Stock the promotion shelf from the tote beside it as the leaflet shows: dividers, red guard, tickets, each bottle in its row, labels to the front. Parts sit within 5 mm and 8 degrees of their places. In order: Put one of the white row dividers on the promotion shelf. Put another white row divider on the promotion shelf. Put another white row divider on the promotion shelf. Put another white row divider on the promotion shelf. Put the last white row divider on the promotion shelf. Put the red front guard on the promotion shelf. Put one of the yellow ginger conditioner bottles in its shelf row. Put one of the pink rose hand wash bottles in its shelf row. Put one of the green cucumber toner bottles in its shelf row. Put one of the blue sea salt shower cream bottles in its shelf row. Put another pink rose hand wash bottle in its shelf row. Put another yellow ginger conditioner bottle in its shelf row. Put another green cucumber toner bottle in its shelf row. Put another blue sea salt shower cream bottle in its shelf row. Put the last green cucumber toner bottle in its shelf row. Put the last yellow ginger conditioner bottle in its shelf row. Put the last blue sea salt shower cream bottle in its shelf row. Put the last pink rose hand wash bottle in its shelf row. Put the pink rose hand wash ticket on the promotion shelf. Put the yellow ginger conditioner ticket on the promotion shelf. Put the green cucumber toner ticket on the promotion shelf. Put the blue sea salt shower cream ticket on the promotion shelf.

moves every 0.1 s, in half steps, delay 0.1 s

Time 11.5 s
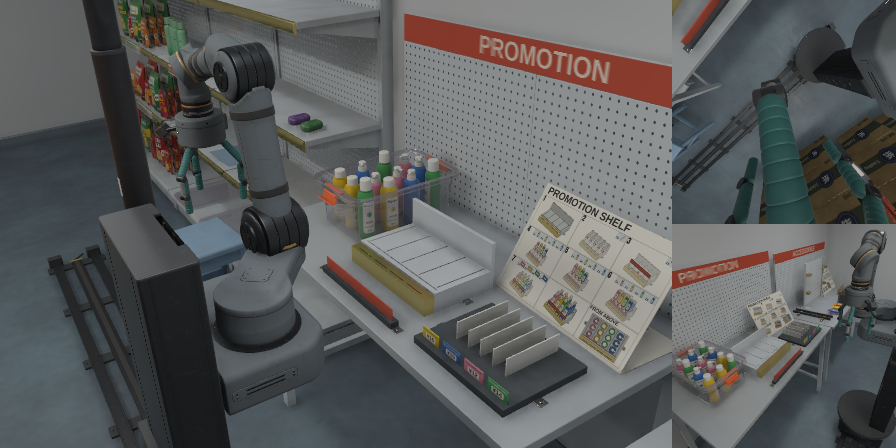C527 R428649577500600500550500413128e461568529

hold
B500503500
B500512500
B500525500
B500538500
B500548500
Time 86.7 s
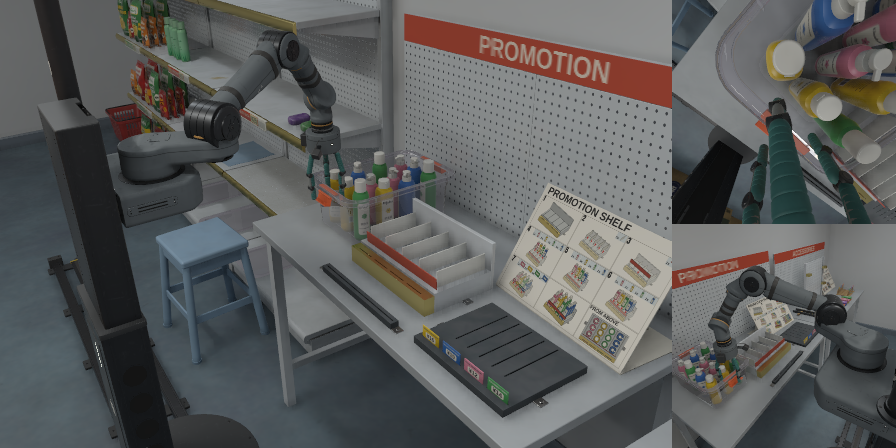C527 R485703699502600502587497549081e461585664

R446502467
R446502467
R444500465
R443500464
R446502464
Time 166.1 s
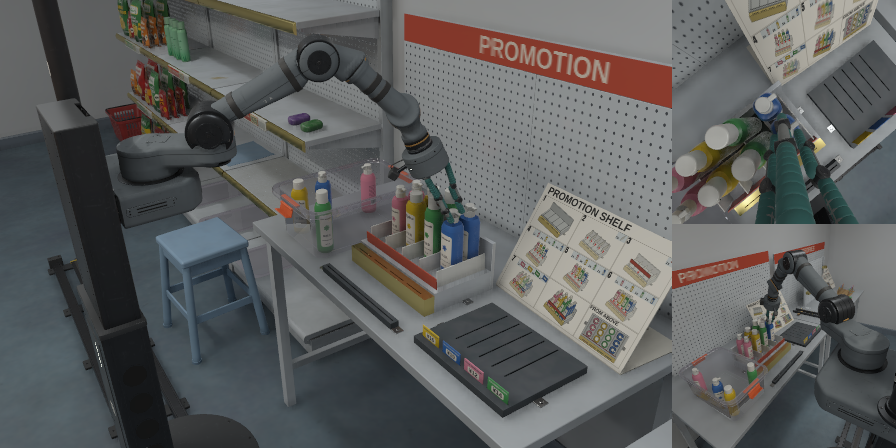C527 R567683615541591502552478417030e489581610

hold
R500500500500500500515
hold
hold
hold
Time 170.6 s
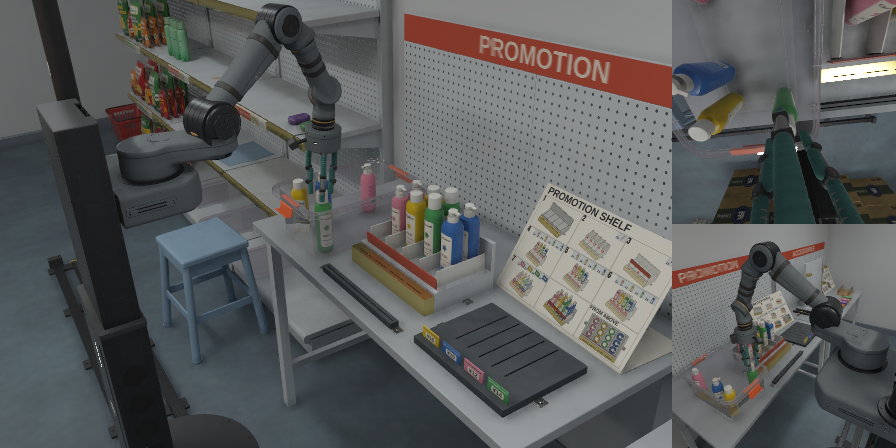C527 R483692676490599504591510459051e466570652

R500502500500500500460
R500500500500500500460
R500500500500500500464
hold
hold
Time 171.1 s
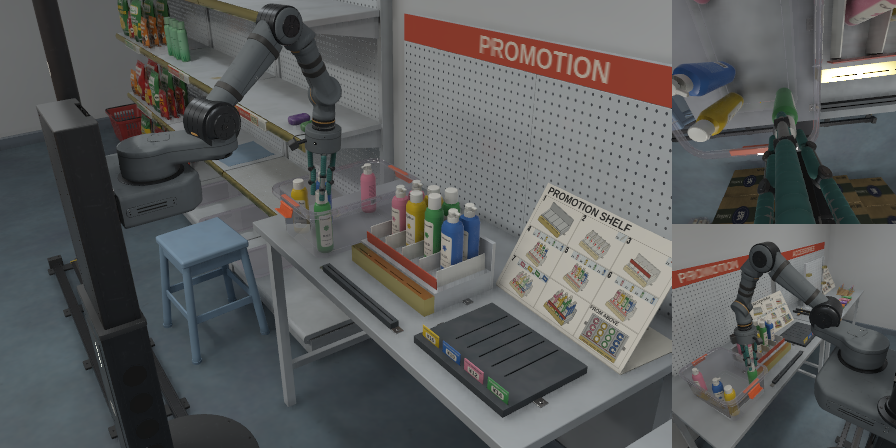C527 R483692676490599504591510459034e466570652

hold
hold
R500480500
R500458500
R500430500
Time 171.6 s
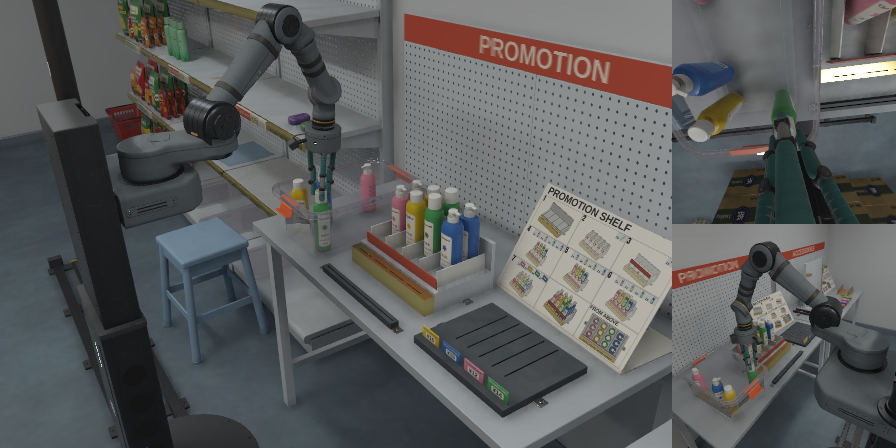C527 R484688676490599504591510459032e464567650

R500410500
R501398499
R501394499
R506392497500502500500
R513398490500504500500
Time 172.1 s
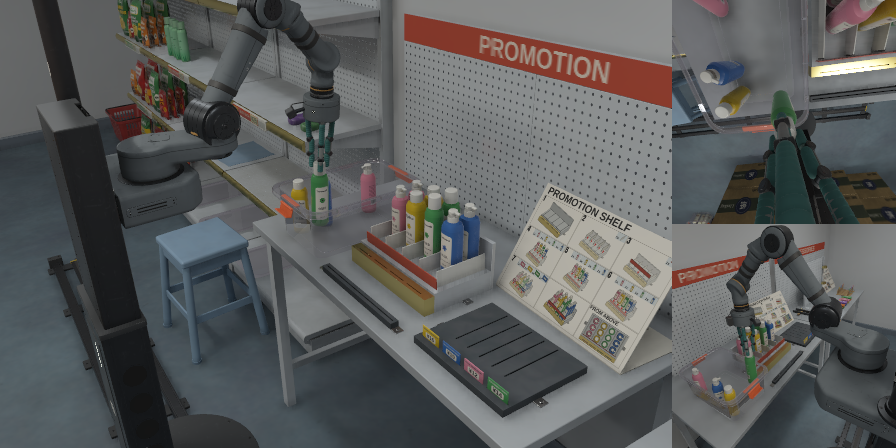C527 R484661675491599503590510458032e454555641

R536422471500518500500
R563450450500532500500
R580478435501548501500
R585496430501560499500
R584506431501564499500
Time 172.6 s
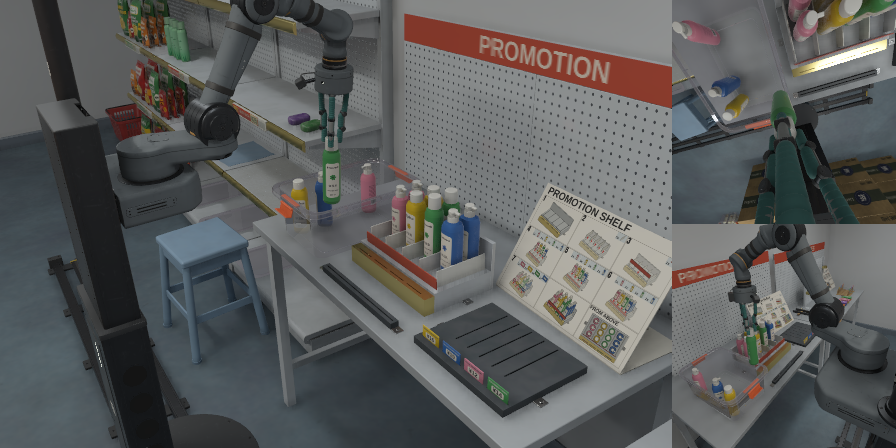C527 R498650664491599506575511434032e458554631

R581510431499564499500
R581518434499564499500
R583524433500564497500
R583524433500564497500
R583522433500564500500
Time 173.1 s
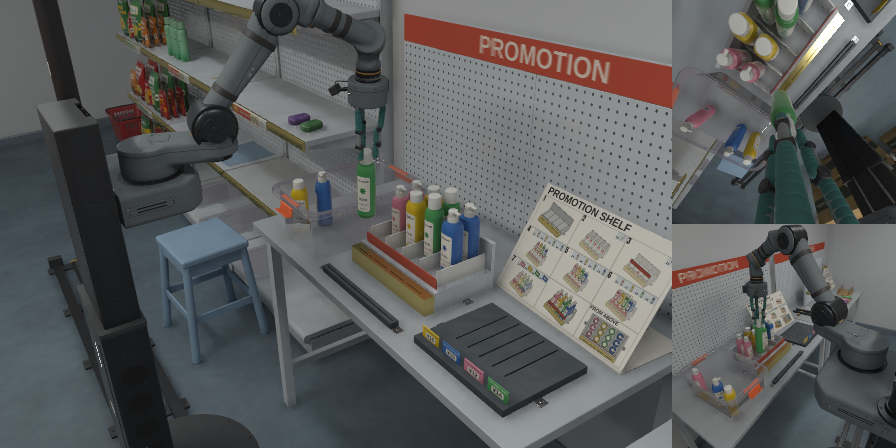C527 R520654645496599510523510403032e471561622

R581524434500560500500
R581526434500554497500
R573528440499538496500
R562530448500522497500
R539532468500510497500
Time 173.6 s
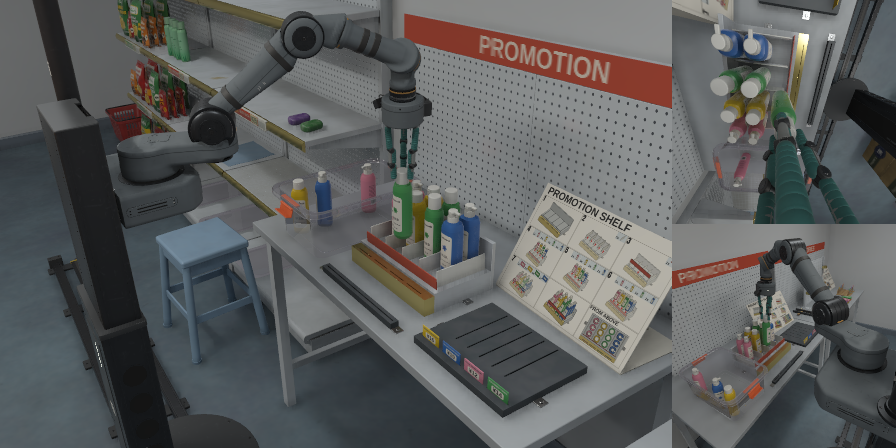C527 R542663626501599510475510404032e485574614

R520530486
R506516497
hold
hold
hold
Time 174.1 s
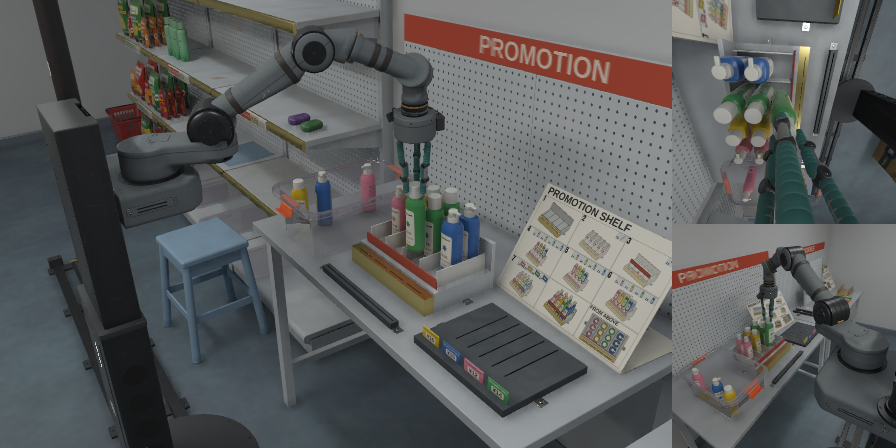C527 R545667624502600510474510404032e487577613

R504506501497496503500
R507514501493492504500
R507526501492490503500
R506534500
R503534500497498500500
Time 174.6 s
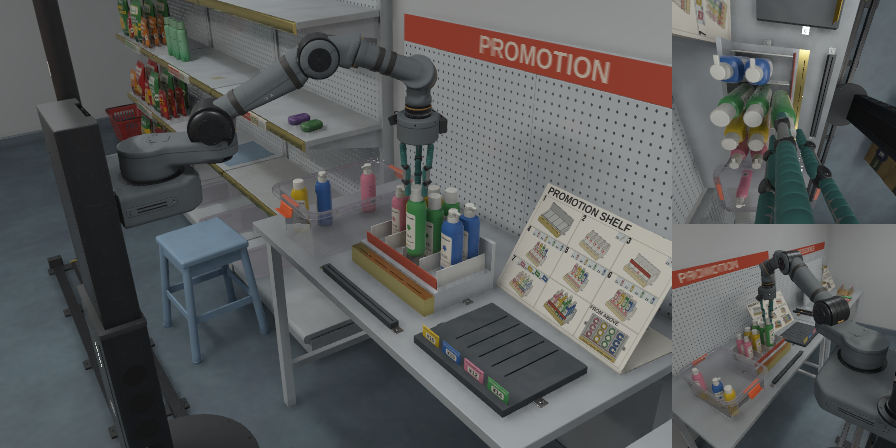C527 R546672624499600505479505402032e490583616

R500532497
R499528499
R499522499
R497510500
hold
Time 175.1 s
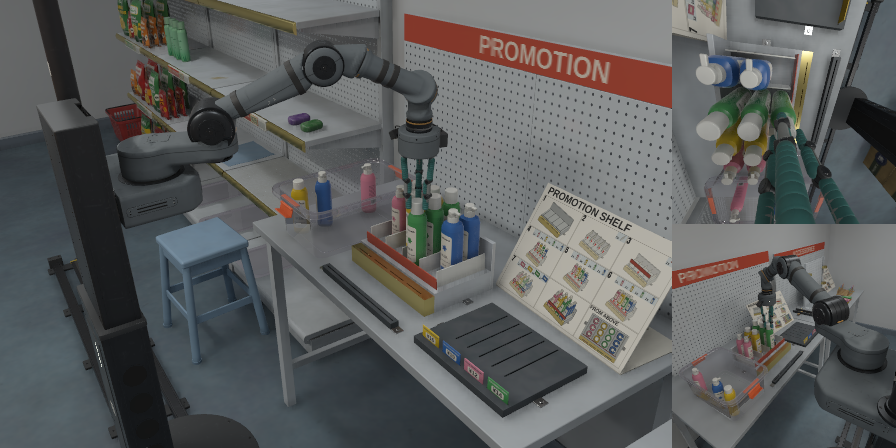C527 R546679624499600504480504402032e492586616

hold
R500504500
hold
R500498500500500500500
hold
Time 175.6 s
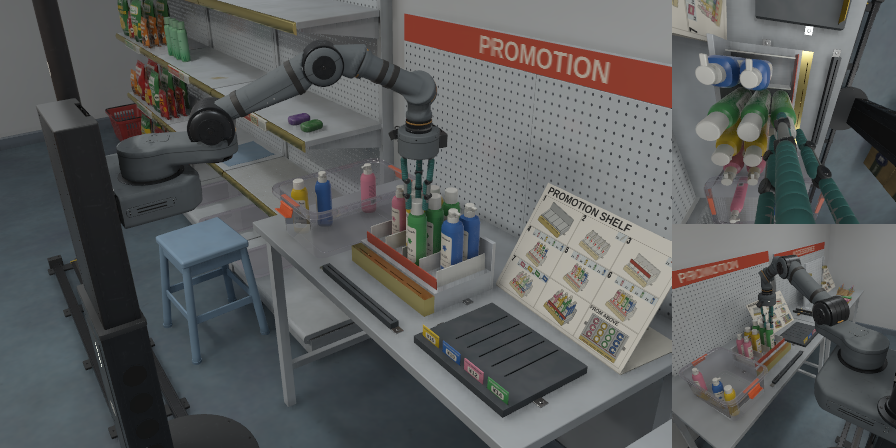C527 R546679624499600504479504402032e492586616

hold
hold
R500500500500500500515
hold
hold
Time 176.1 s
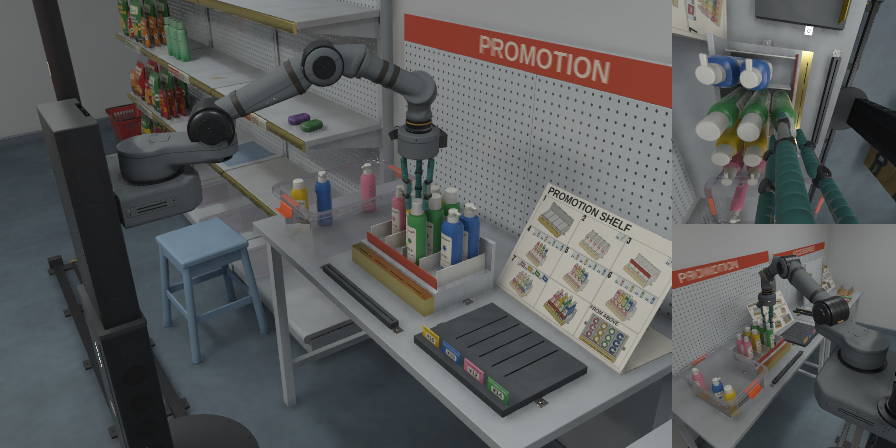C527 R546679624499600504479504402035e492586616

hold
hold
R499486499
R497468500501498501500
R485452516
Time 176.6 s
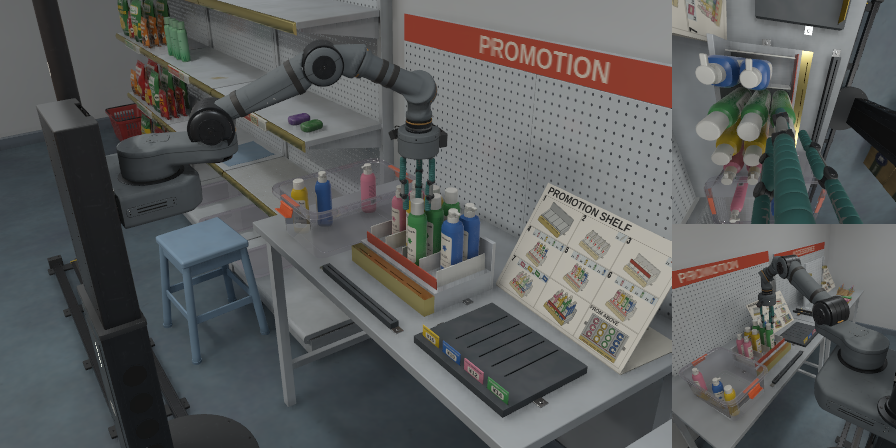C527 R546677624499600504480504402047e491584616

R468448536500498500500
R446470559500490500500
R430500574499480499503
R425516580497468500500
R423518579497458500504
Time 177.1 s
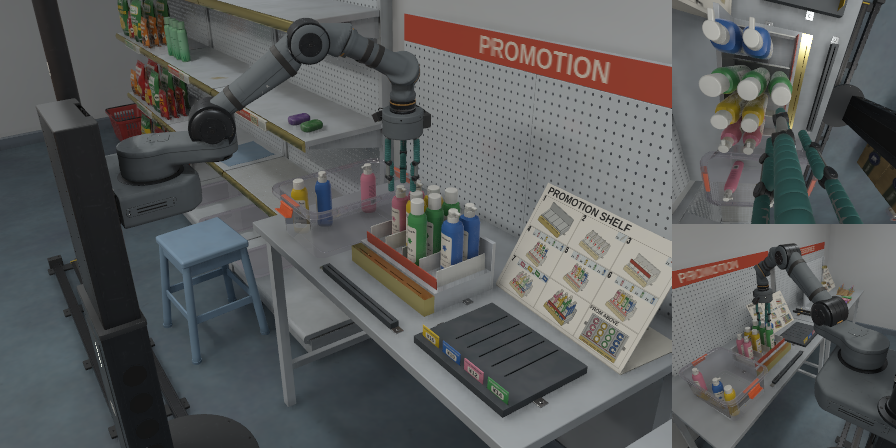C527 R534671638500600504491504401050e481571625

R423518579499452499500
R423518579499450499500
R422518580500448500500
R423518582500446500500
R425518580499448499500
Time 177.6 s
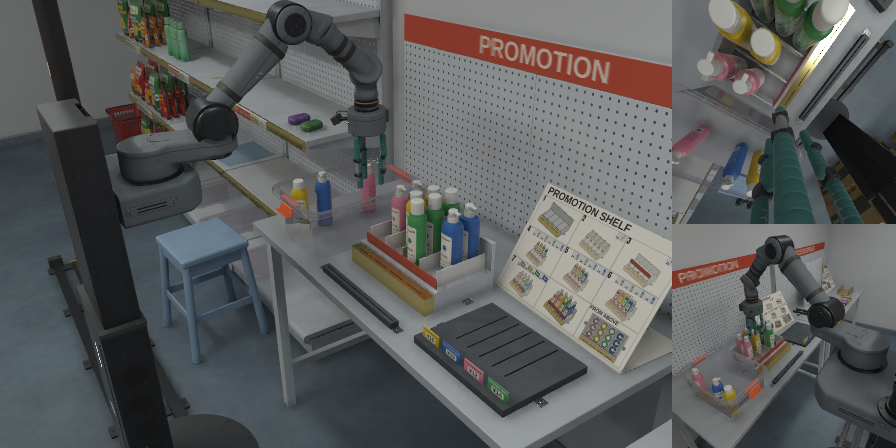C527 R513676659500600503537503407052e470565639

R423518579497448500500
R422518580497448500500
R425518580500448500500
R426518579500450500500
R423518579499448501500
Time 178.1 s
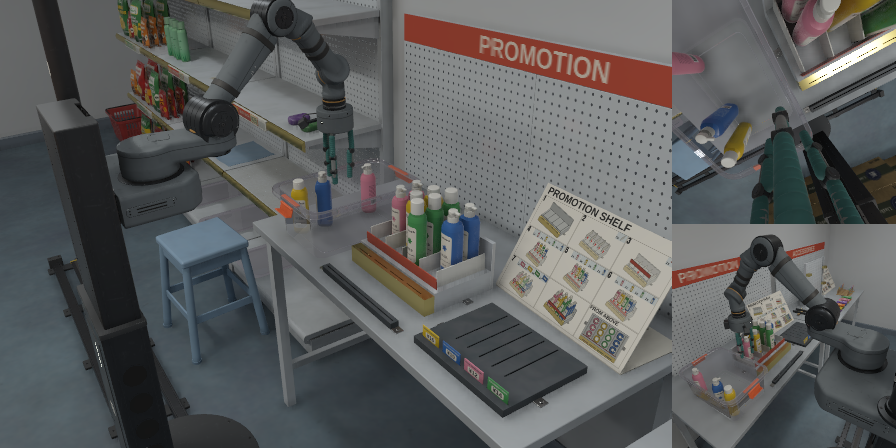C527 R493681681500600501577501436052e460565655

R423518579497450500500
R423518582500454500500
R429518576500466500500
R436516566500478500500
R450512552500488500500
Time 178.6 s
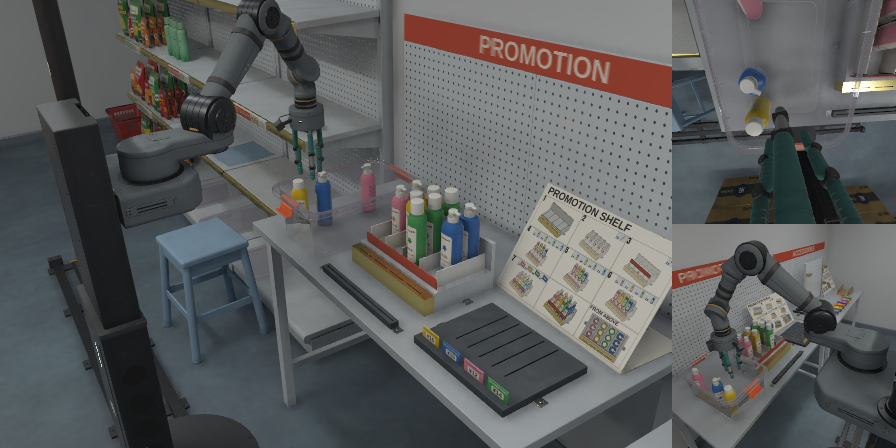C527 R473686702500600499596500471052e449568672

R464508537501494501500
R480504520
hold
R500500500
hold
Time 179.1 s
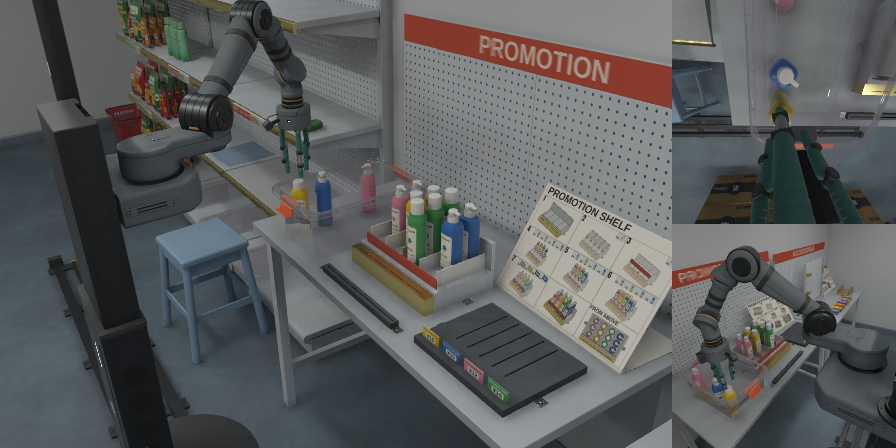C527 R466687709500600499597500475052e447570675

hold
R499510499
R496524499
R496534499
R496540499499500499497
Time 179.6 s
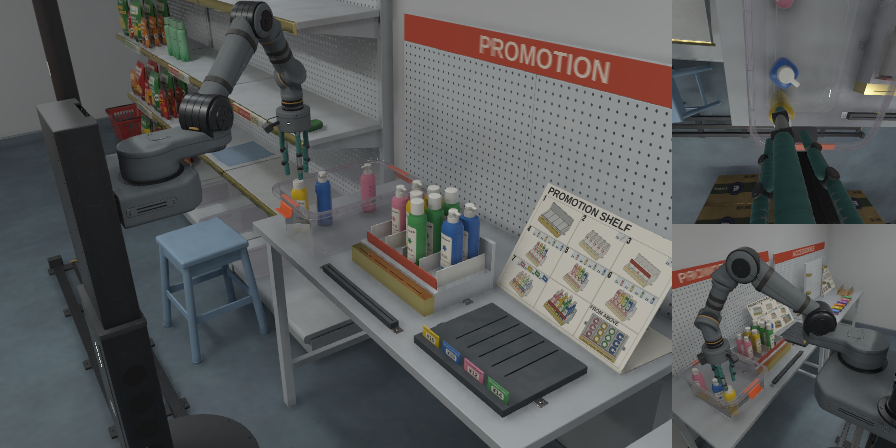C527 R465691709500600499597500475052e447572677

R499538499
R500530500
R500516500
hold
R500500500
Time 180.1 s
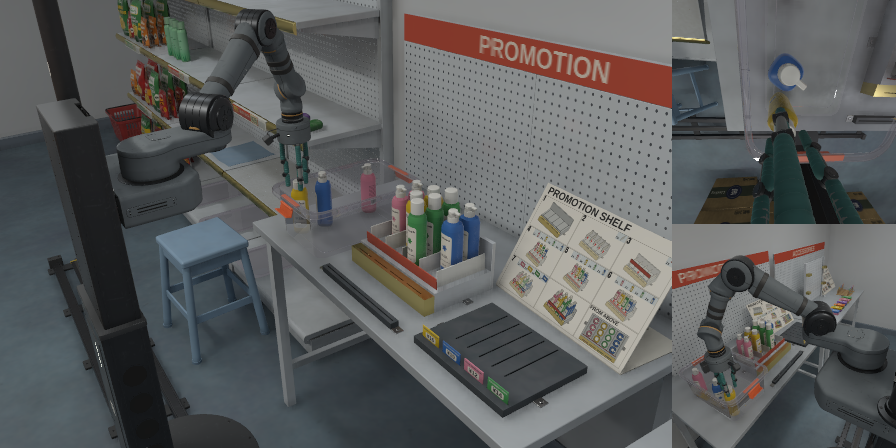C527 R465698709500600499597499475049e448576680

hold
R500500500500500500460
R500502500500500500460
R500502500500500500460
R501502501500500500460
R500500500500500500463
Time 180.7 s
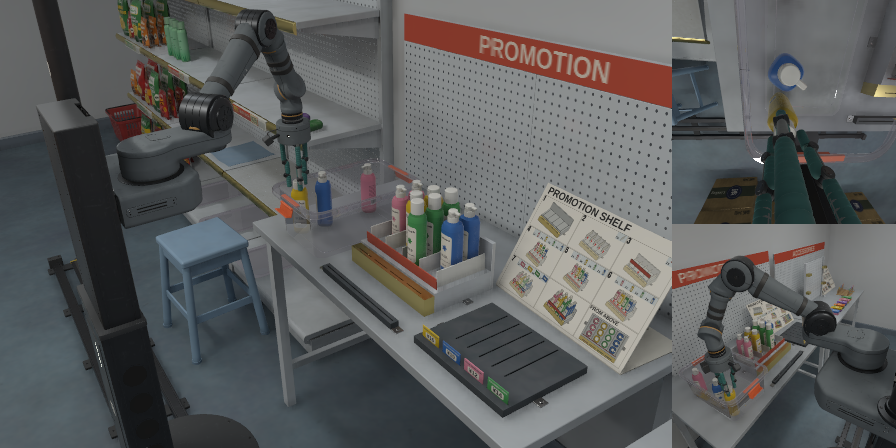C527 R465698709500600499597499475034e448576680

hold
hold
hold
hold
R501482499
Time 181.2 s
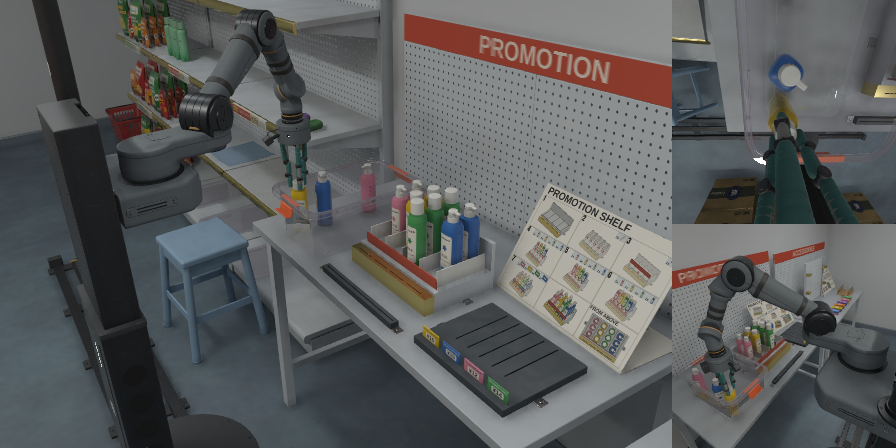C527 R465698709500600499597499475033e448576680

R506460494
R518436484
R531422469
R546420456
R555426447
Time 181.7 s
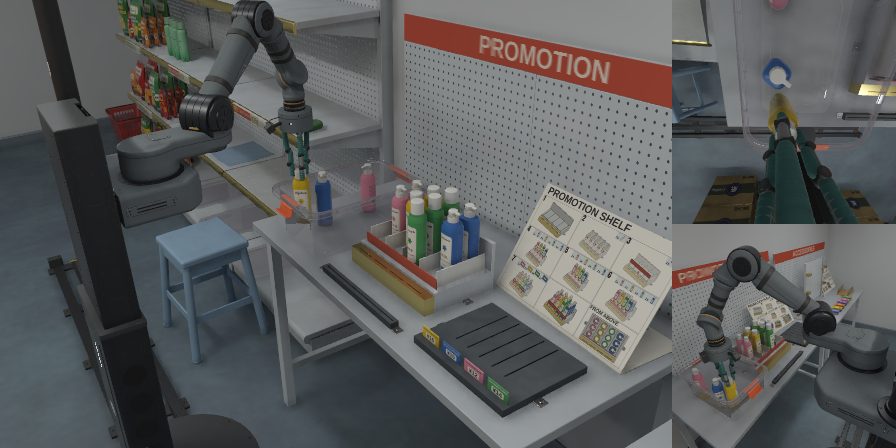C527 R471682703500600499597499475033e449566669

R559428443
R559428443
R559428443
R560430441
R564438437
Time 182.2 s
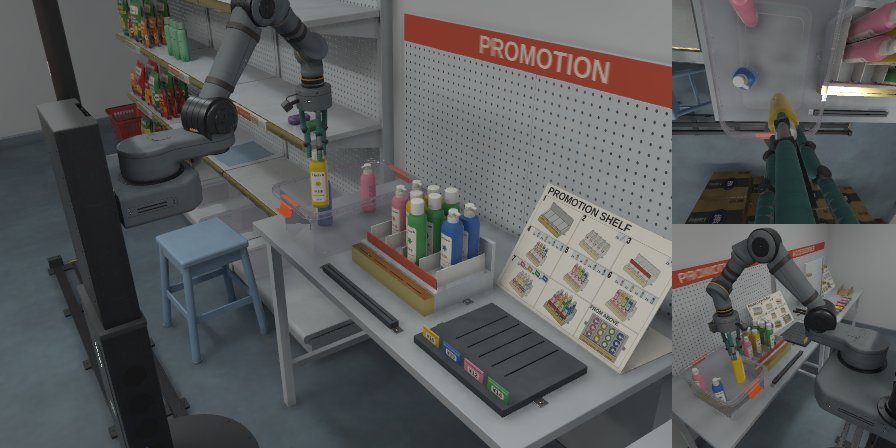C527 R485664688500600499597500475033e452558652

R567450434500502500500
R574468430501514499500
R577486427501528499500
R578500426500542500500
R578506426499554499500
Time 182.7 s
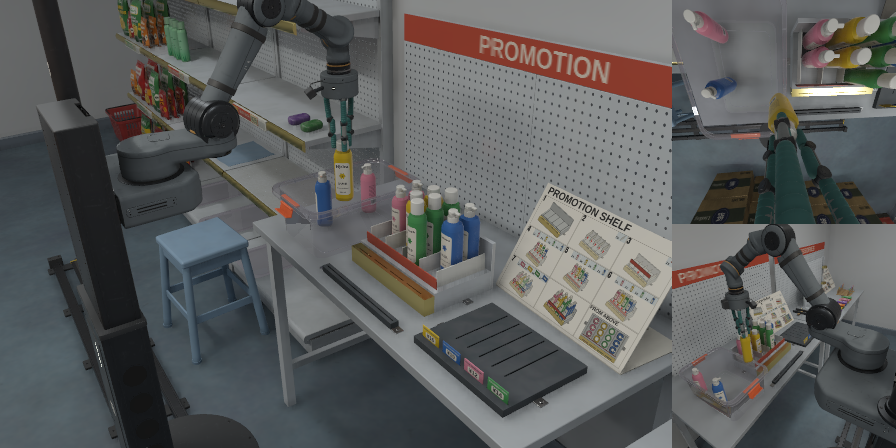C527 R507656667499600500590501457033e461558640

R577518427499560499500
R576526428500560497500
R574534427500558497500
R571540430501556499500
R564544440500544500500
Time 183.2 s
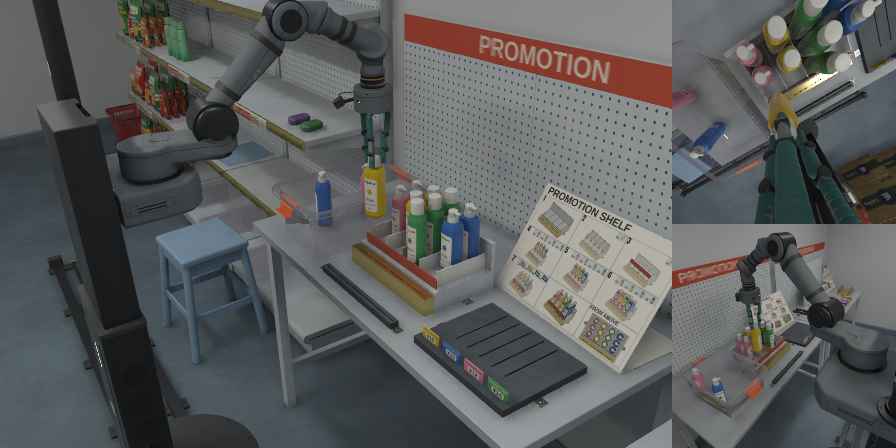C527 R525662650499600499558500419033e476567631

R553542451499530499500
R532538470500516497500
R515532487500504497500
R504518496
hold
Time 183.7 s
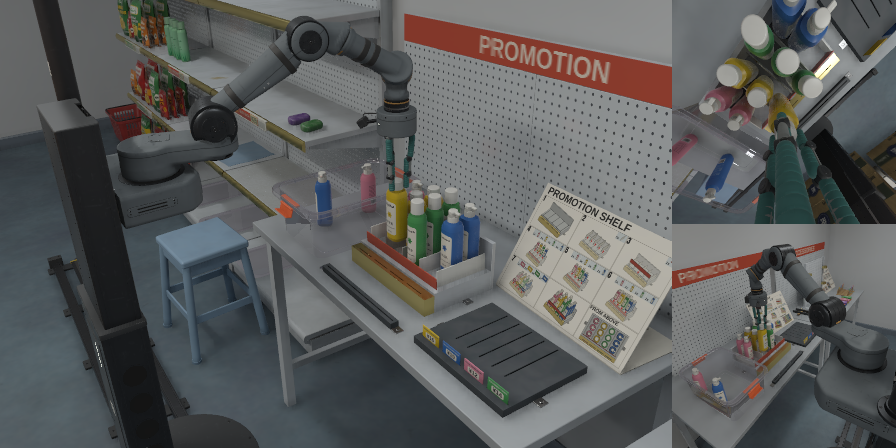C527 R535673640499600499541500409033e483575628

hold
hold
hold
R506508503500504500500
R511520506499506501500
R510528504499506501500
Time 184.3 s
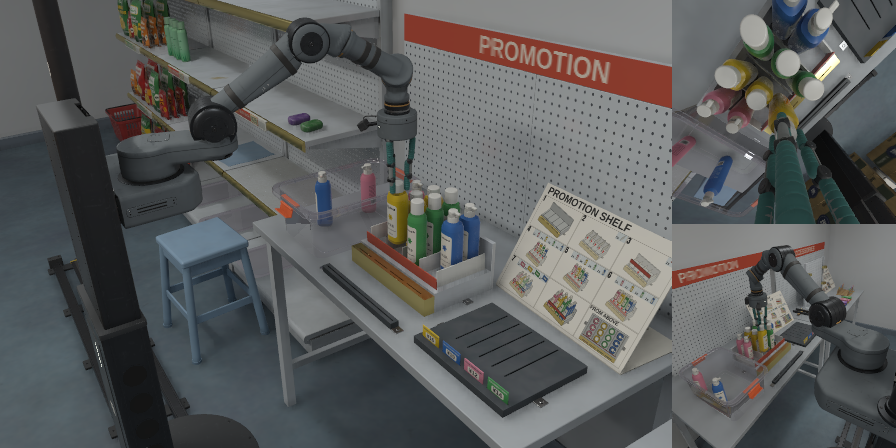C527 R536675640499600499540500408033e485578629

R506532503
R500530500
R497528500
R499522499
R499518499
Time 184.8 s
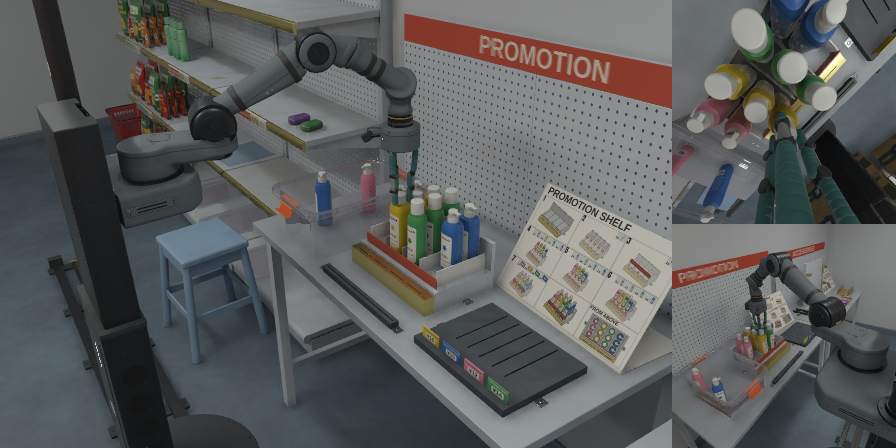C527 R537683641499600499538499407033e487582630

R499510499
hold
hold
hold
R500498500500500500500
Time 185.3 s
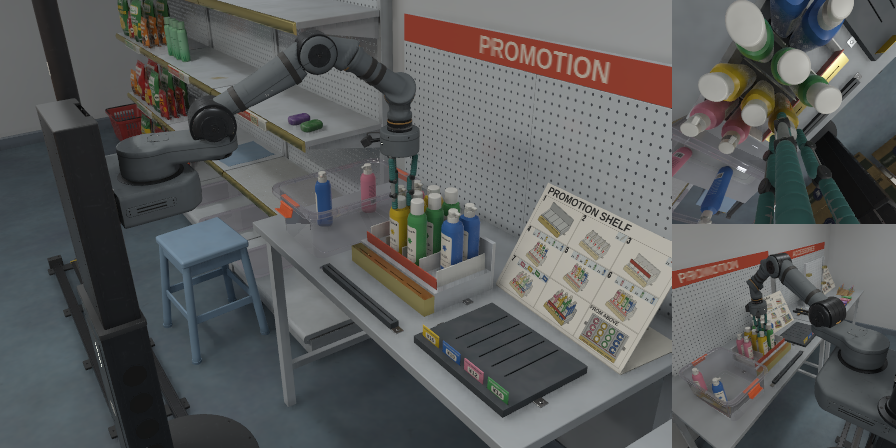C527 R537685641499600499538499407033e488582630

hold
hold
hold
R500500500500500500515
hold
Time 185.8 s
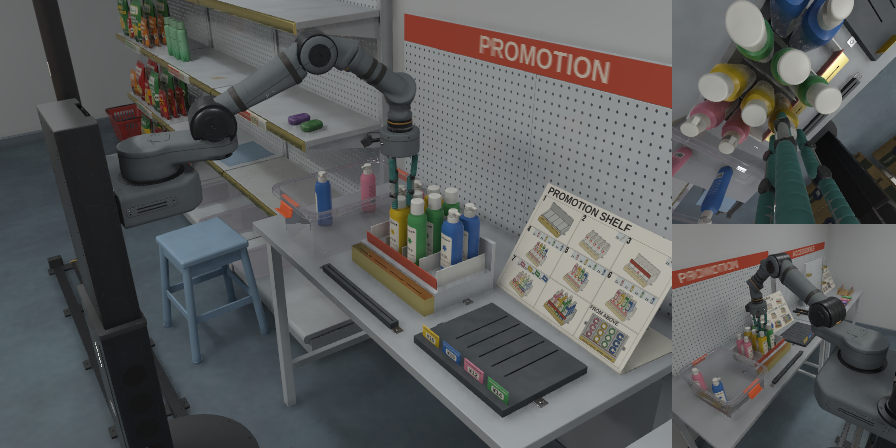C527 R537685641499600499538499407034e488582629

hold
hold
hold
R499486501
R496468507
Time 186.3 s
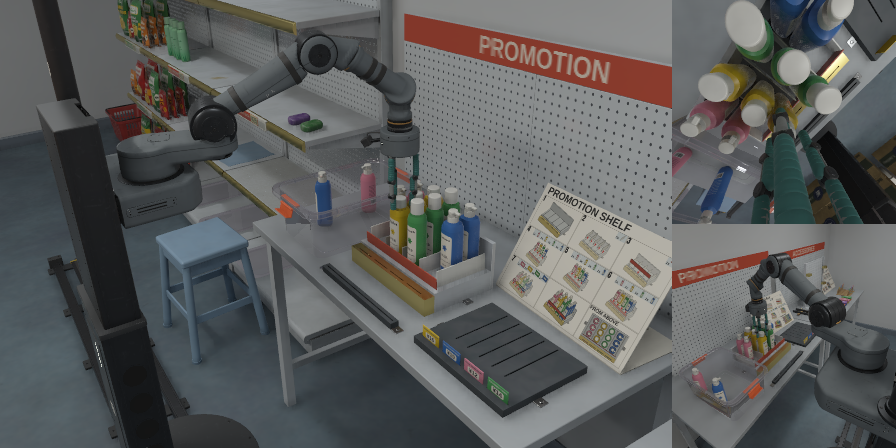C527 R537684641499600499538500407048e487582629

R481464529
R462470556500502500500
R447488577499508499500
R440504587497514500500
R439512591497518497500
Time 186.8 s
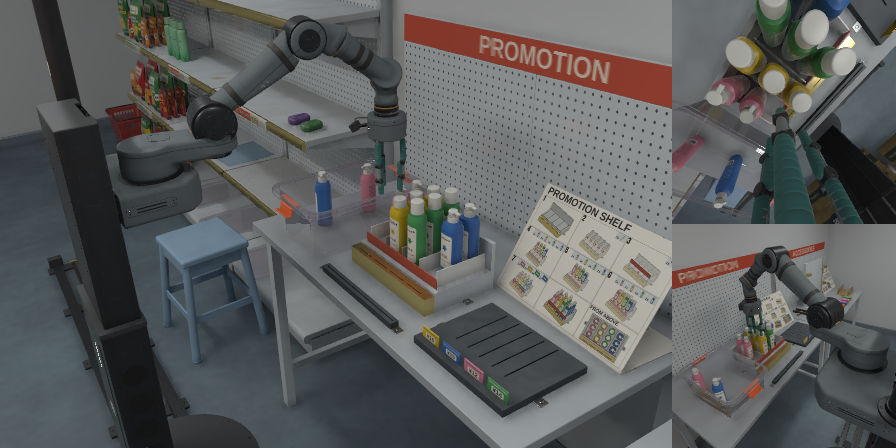C527 R525679658500600498531498405048e479574639

R439512591497522497500
R437512590497524497500
R440510590499522496500
R439512591499522496500
R437512590500524497500
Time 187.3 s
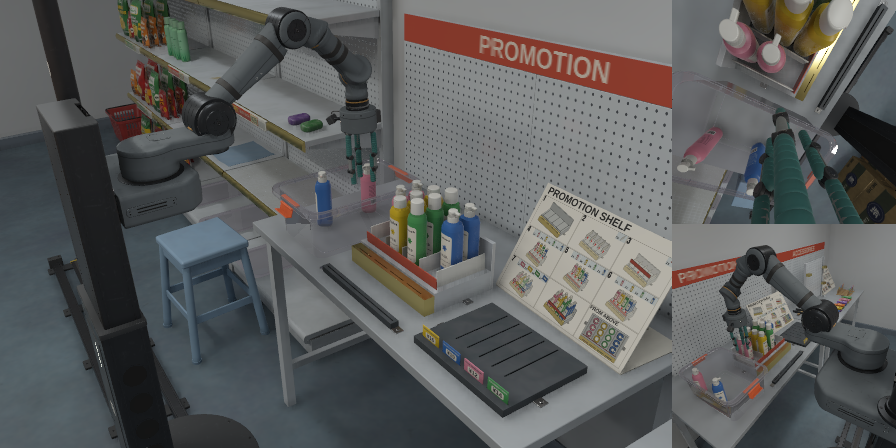C527 R508682683504600495510495401048e469573658

R439512591500524497500
R440510590500524494500
R439512591500522494500
R439512588499522496500
R443512584500518497500
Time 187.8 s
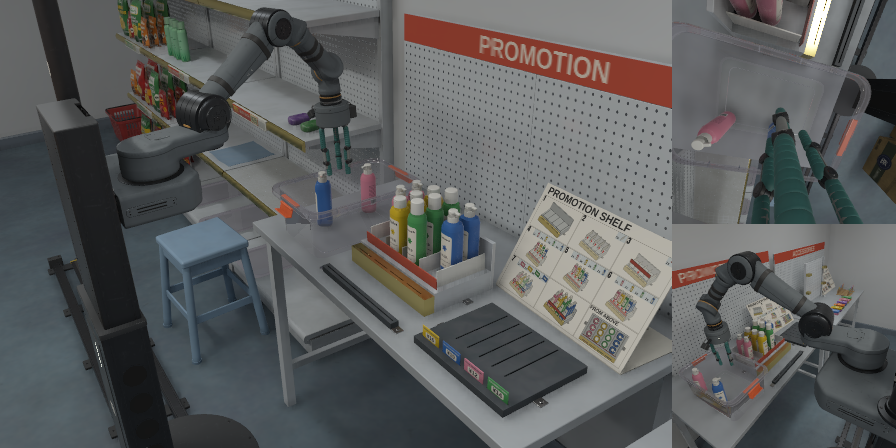C527 R494685706506600494489494401048e457576676

R450510577500512497500
R460506558501506499500
R472504540501502499500
R486502520
R496502507
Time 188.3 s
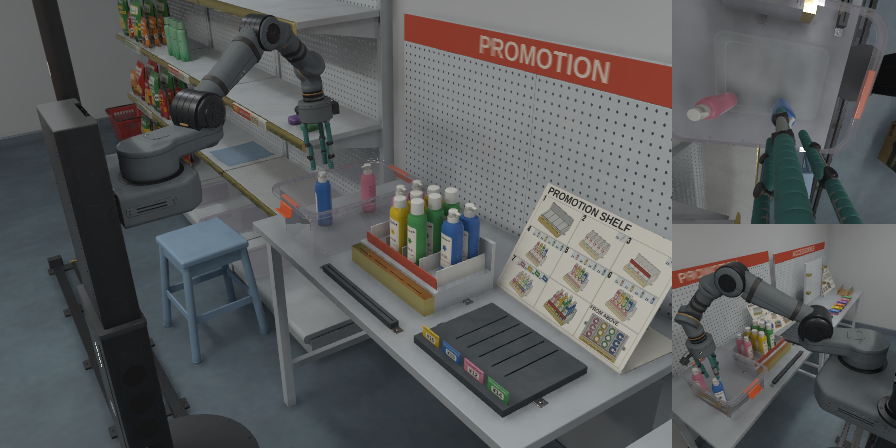C527 R484687720508599493483494402048e450580686

hold
hold
R499512499
R496526499500500500497
R496538499
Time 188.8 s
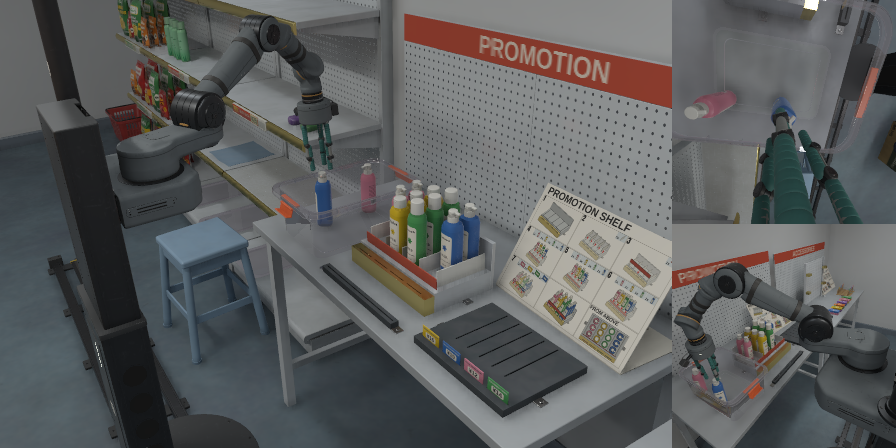C527 R484690719508599493483495402048e450582686

R499540499500500500496
R500534500
R500526500
R500514500
hold
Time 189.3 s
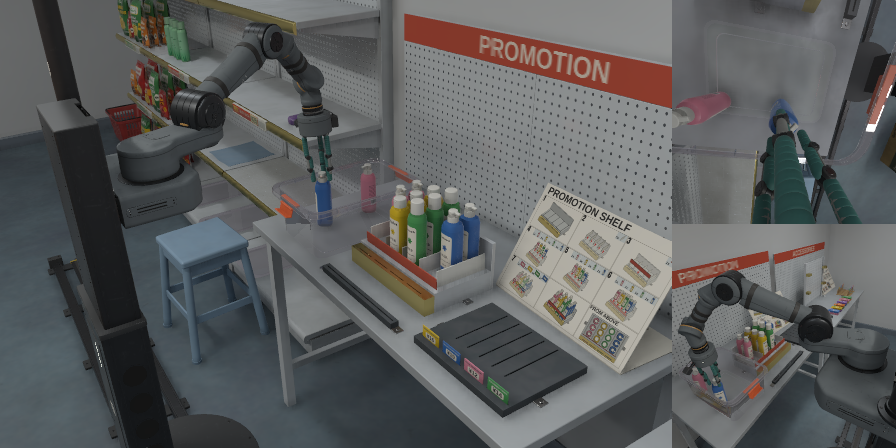C527 R484698719508599493483494402044e451586688

R500500500
hold
R500500500500500500460
R500502500500500500460
R500502500500500500460
R500502500500500500463
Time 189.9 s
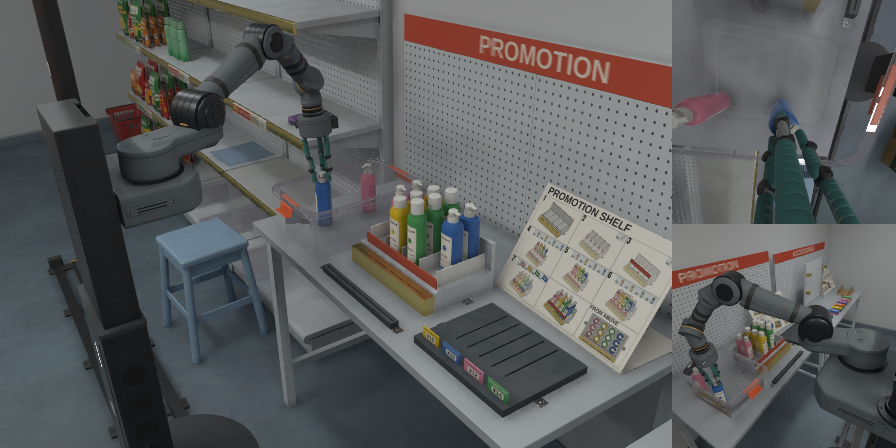C527 R484698719508599493483495402029e451586688

R500500500
hold
hold
R500480497
R504458493
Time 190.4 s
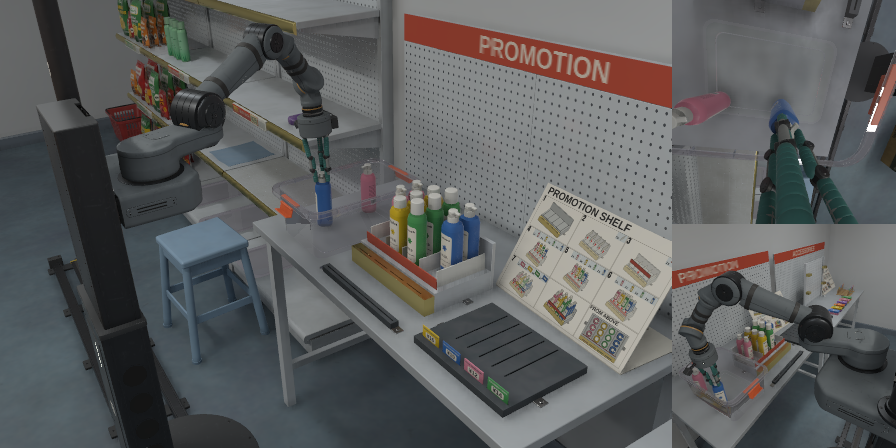C527 R484697719508599493483494402027e451585688

R511436480
R518422462
R528418443
R533424432
R536428426
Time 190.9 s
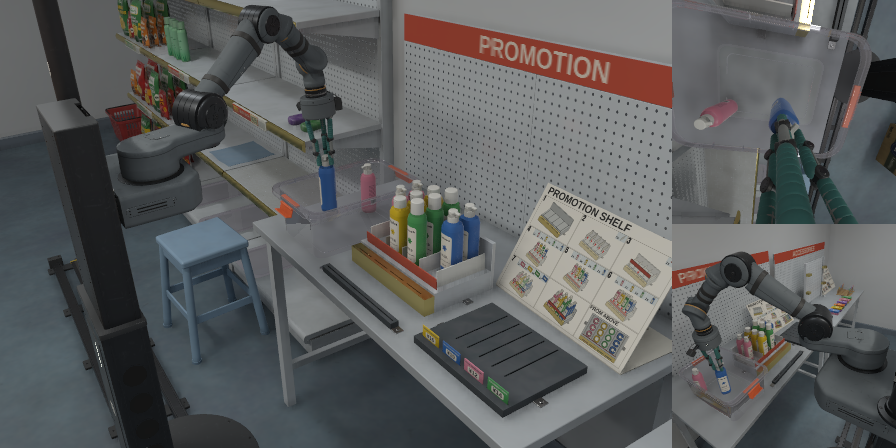C527 R489678708508599494484495401027e452571676

R536426426
R536426426
R536426426
R537432422
R541438417
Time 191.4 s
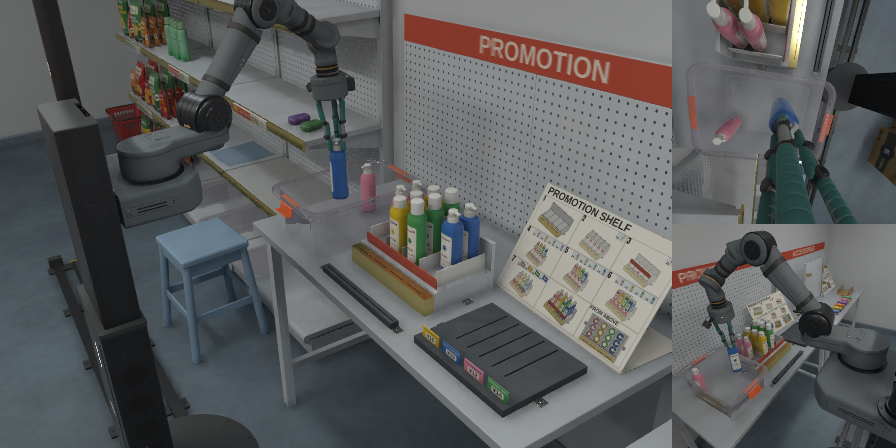C527 R500657685508600494484495401027e453559658

R544448412
R546456410
R546462410
R546462408
R544462406
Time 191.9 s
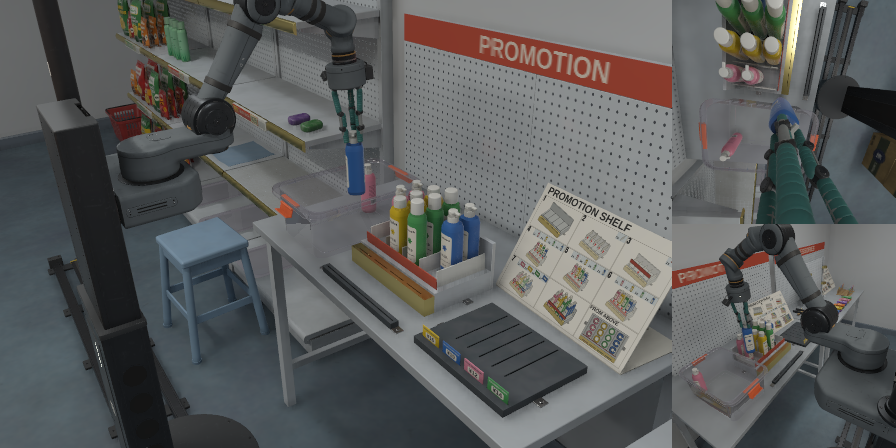C527 R511647663507600494484495401027e456555641

R546462408499496499500
R547464406499490499500
R547468406499484499500
R546478405499478499500
R547488403500474500500
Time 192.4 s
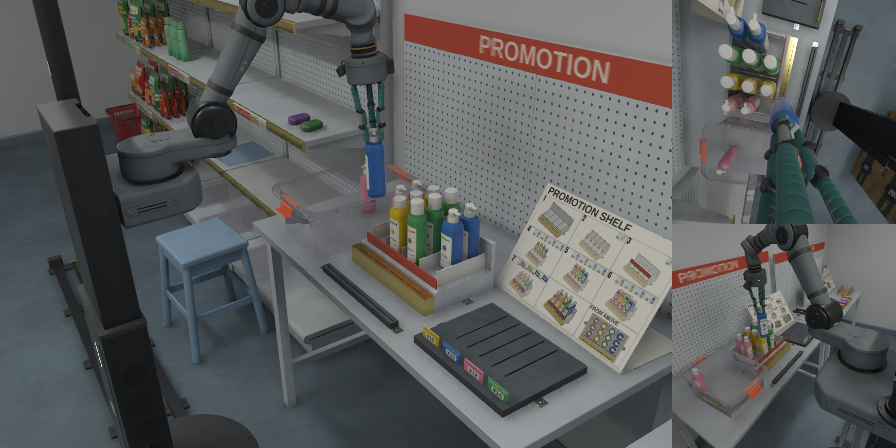C527 R523638637508599494495494400027e461554627

R548500402500474500500
R548510402499474499500
R547522406499474499500
R544532412499474499500
R544552429499474499500
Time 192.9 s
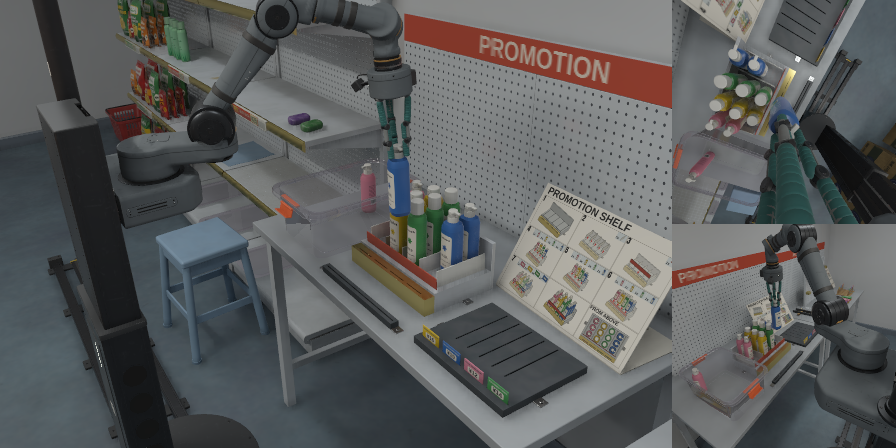C527 R536643612509600496520495402027e471559611

R547572449499472499500
R556580477499474499500
R564582498500476497500
R560576511500482497500
R548570511500490497500
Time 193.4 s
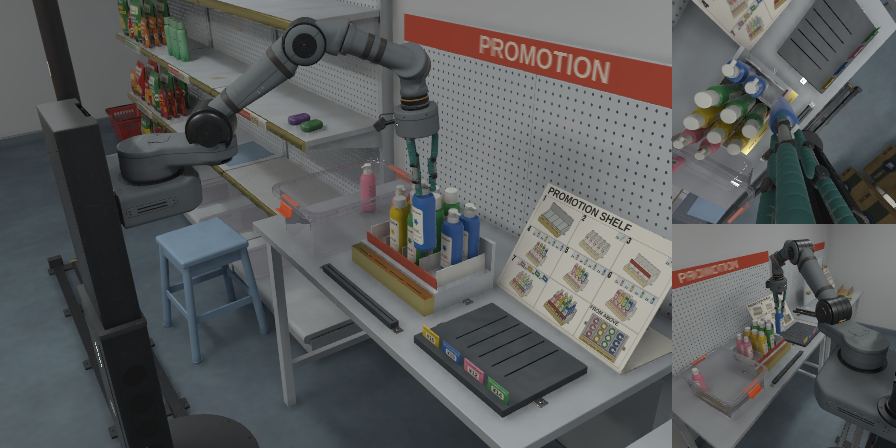C527 R551664605509600498542495409027e486575606

R528554508
R514538505
R504516504
R500504503500500500500
hold
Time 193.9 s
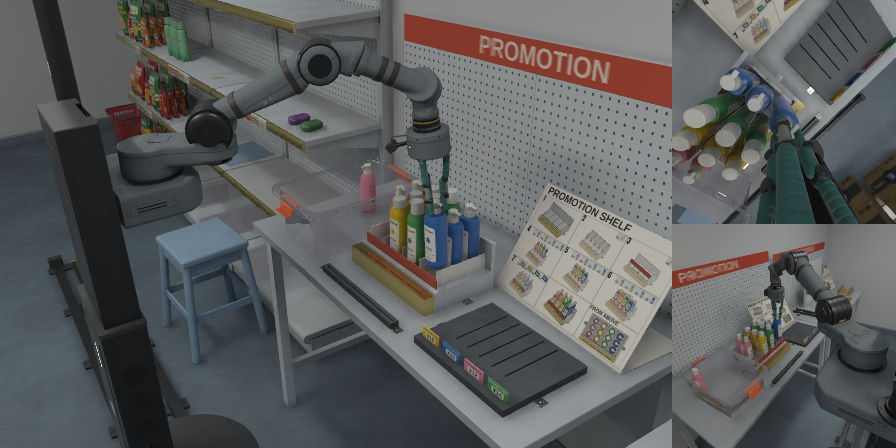C527 R555673606510599499543494410027e491583607

hold
R503506508501502504500
R504518513501504507500
R506530511500502506500
R506534506
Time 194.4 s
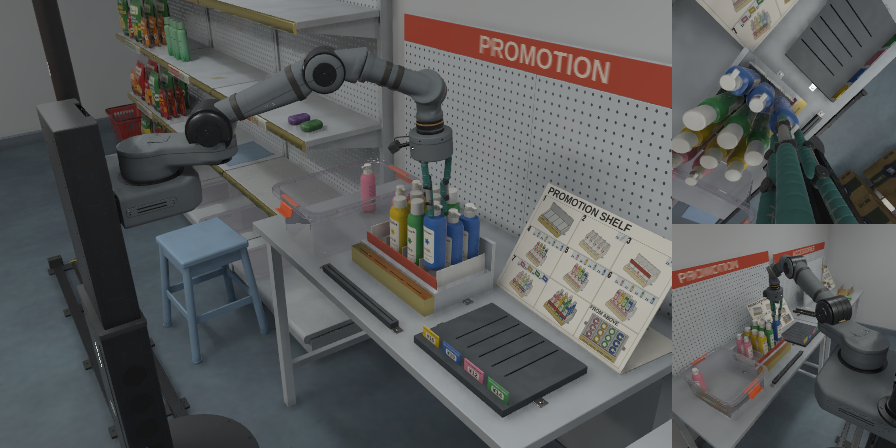C527 R556678608506600499542497409027e494589608

R500532503
R497528500
R499524499
R499520499
hold
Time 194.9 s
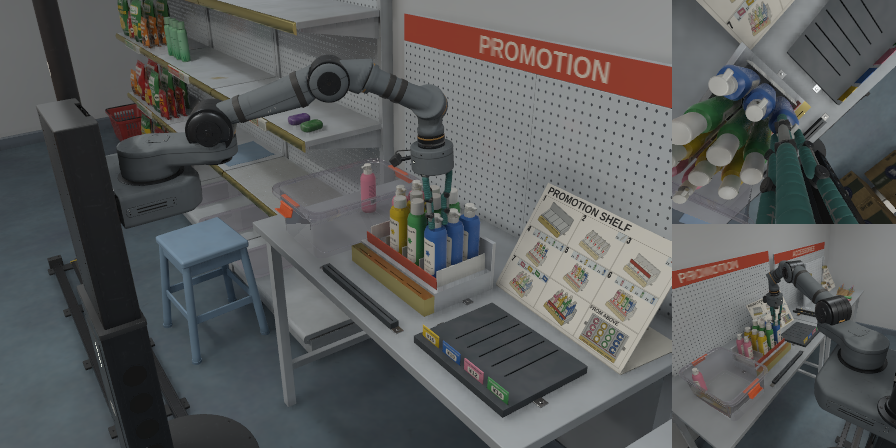C527 R556685608506600499542496409027e495593608

R497502500
hold
hold
R500498500500500500500
hold
